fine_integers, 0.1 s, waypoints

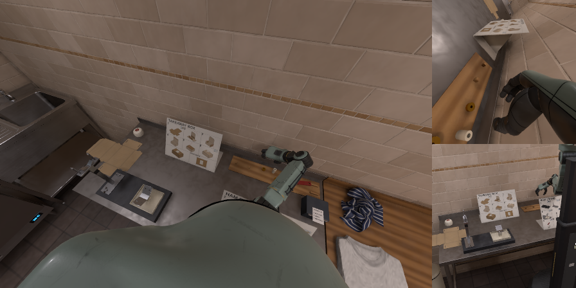R 695 -97 146, 38 -5 -92, 22 97 4, 51, tips 19 21 148, 31 91 150, 8 91 150, -13 48 80. Base. Head 24 53. Camera 98 30 964, 55 24 -80, 41 -91 0
69461,-9687,14622,3185,27268,-107,5129,1924,2085,14847,3066,9141,14985,779,9107,14994,-1338,4827,7983,0,0,0,4184,9251

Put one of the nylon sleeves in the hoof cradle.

69259,-14154,11622,3266,27206,-288,5121,1956,2059,14853,3092,9173,14995,776,9124,14999,-1341,4827,7925,-4,-1,-5,4068,9251
